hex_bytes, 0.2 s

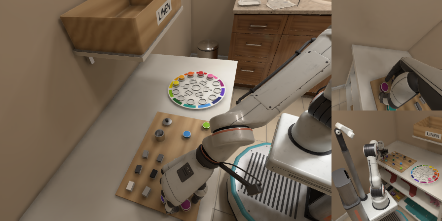R -8 601 176, 0 100 -1, -93 0 -37, 23, tips 21 35 177, 21 99 178, 9 61 105, -14 57 94, -30 56 85. Camera 1438, -8 72 69, 99 11 0

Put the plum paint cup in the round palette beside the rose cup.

800801816800800800E9A8018207FA8087DC7FB800800800800800800800800800
